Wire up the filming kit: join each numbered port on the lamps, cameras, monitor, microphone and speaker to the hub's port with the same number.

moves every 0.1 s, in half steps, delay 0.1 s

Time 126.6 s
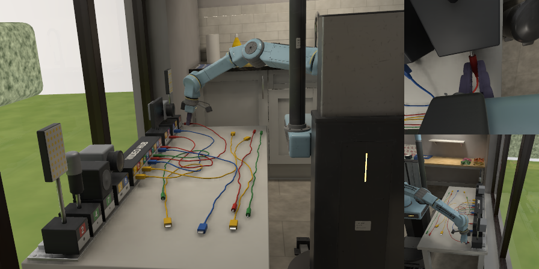C516 R475617710480598502513500599010e554537676

R485498502
R485500500
R485500502
R483500502
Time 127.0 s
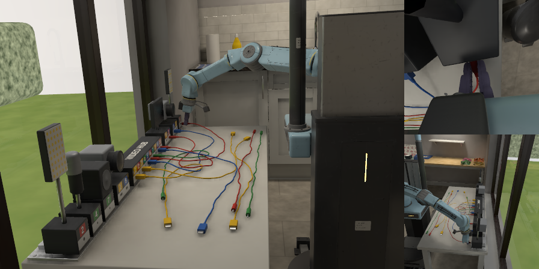C516 R473617711480598502513500599010e551540674

R483500502
R483500502
R483500502
hold
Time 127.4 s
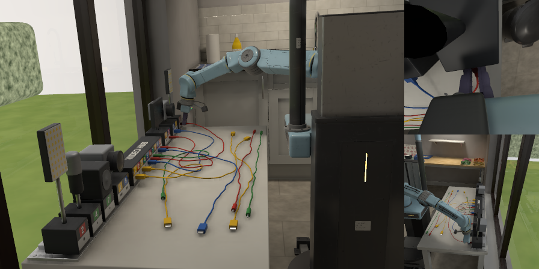C516 R471617711481598502513500599010e549543672

R494500500
R498500499
R504500499
hold
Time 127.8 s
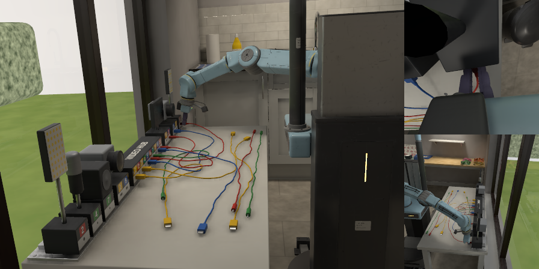C516 R471617711479598503513500599010e550542673

hold
R505500497500500500500
hold
hold
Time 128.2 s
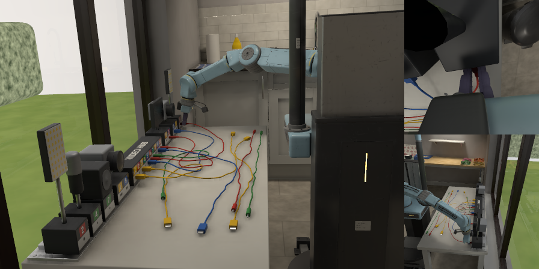C516 R471617711479598503513500599010e551541673

hold
R504500499499500498510
R504500499499500498508
hold
hold
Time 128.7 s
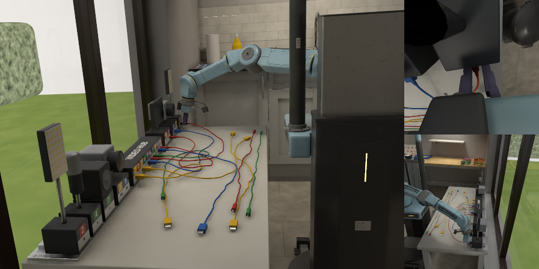C516 R472617711479598503513500599018e551541673

R502498501
R502488499
R505476497
R512464495501504502500
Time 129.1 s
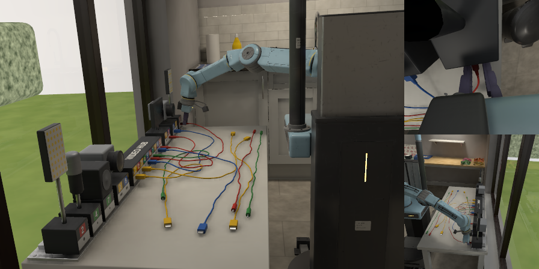C516 R472614710480598503513500599018e552538674

R522458489501512502500
R534464480499524502500
R543478472501536504500
R549486465500544506507
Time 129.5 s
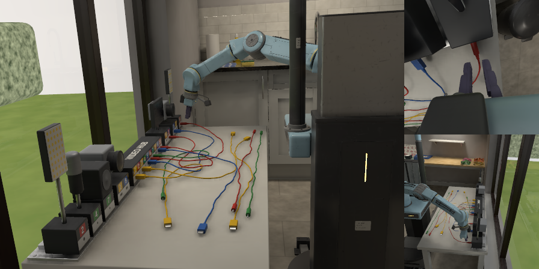C516 R478608707478597506526500596018e558521675

R559494458500552506500e507406458
R566502456503560505500e486408428
R568504454505564505500e476418413
R571504453505564505500
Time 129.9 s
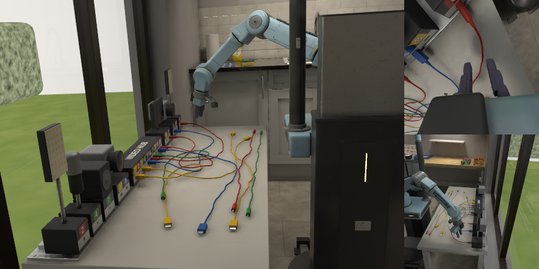C516 R491607698479596518563500577025e557501661

R574506449505566505500
R574506449505568503500
R576506450508570502500
R574506449508566502500
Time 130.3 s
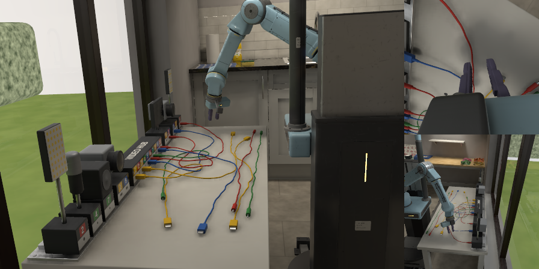C516 R508608688488594531593500536025e548492638

R571508453506562502500
R563514459506556500500
R543522470505538497500
R521524483502520499500
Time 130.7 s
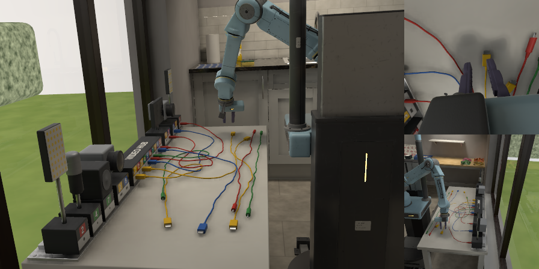C516 R523610678502592539600501493025e542493621

R510520494
R501514496501502498500
R499508498
hold
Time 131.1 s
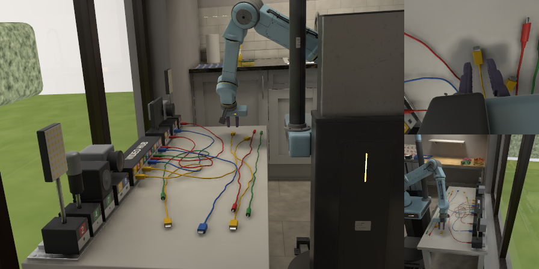C516 R525613677505592539599500486025e540496619

R500502500
hold
hold
hold
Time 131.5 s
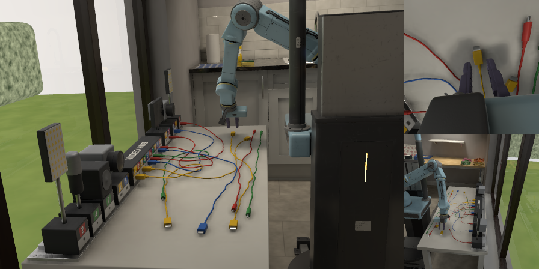C516 R525614677505592539599500487025e540496619

R500506500
R499516502498502499500
R499530502
R499538502500502500500
R500534500
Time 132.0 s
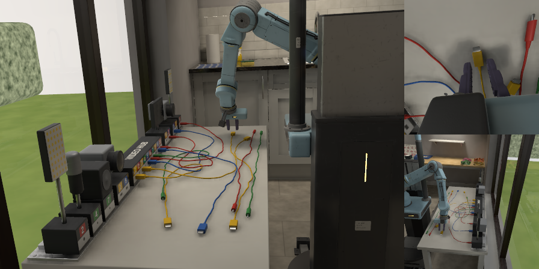C516 R525619677506592538599500485025e537501621

R500522500
hold
hold
R500502500500500500475
